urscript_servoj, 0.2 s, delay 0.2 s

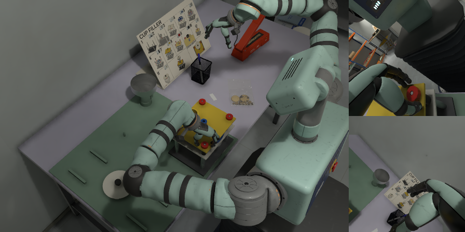R joints 112 86 -74 117 -120 96 -151, 475 -240 1193, 0 0 -100, 100 0 0, 81, tips 13 -10 103, 18 89 104, 3 90 105. L joints 79 42 -70 109 138 -85 -41, 336 16 943, 1 0 -100, 78 63 1, 39, tips 13 -13 104, 20 -65 105, 5 -65 105. Torso joints 249. Base. Camera -29 643 1993, 40 -49 -78, -78 -62 -1
servoj([1.9533, 1.5010, -1.2885, 2.0334, -2.0988, 1.6678, -2.6360]) # right
rq_move(0) # right
set_thumb([0.013, -0.010, 0.103]) # right
set_index([0.018, 0.089, 0.104]) # right
set_middle([0.003, 0.090, 0.105]) # right
servoj([1.3704, 0.7315, -1.2206, 1.8954, 2.4025, -1.4860, -0.7087]) # left
rq_move(130) # left
set_thumb([0.013, -0.013, 0.104]) # left
set_index([0.020, -0.065, 0.105]) # left
set_middle([0.005, -0.065, 0.105]) # left
set_torso([0.249])
set_base([0.000, 0.000, 0.0000])

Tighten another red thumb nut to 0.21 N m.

servoj([1.9543, 1.5009, -1.2883, 2.0346, -2.0992, 1.6689, -2.6352]) # right
servoj([1.3583, 0.8343, -1.2117, 2.0326, 2.2035, -1.2583, -0.4287]) # left
rq_move(129) # left
set_index([0.019, -0.066, 0.105]) # left
set_middle([0.005, -0.066, 0.105]) # left
set_base([0.000, 0.000, -0.0001])
